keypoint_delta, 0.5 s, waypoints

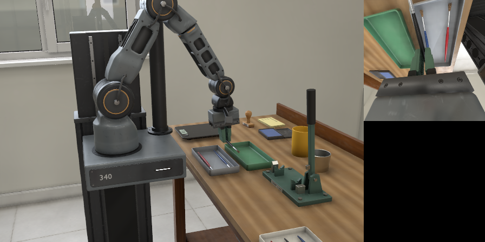R 140 450 1276, 7 100 3, -96 8 -26, 7. Camera 555, -1 29 96, 100 3 0

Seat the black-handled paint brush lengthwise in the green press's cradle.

R616514344536489503551495507
